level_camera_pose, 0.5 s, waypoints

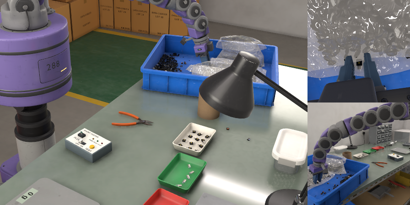R 258 772 1698, 29 96 -2, -32 7 -95, 20. Base. Camera 798, 1 49 87, 100 -2 0
R564693675529596498468507405020 B500500500

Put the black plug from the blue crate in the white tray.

R564694674529596498469507405020
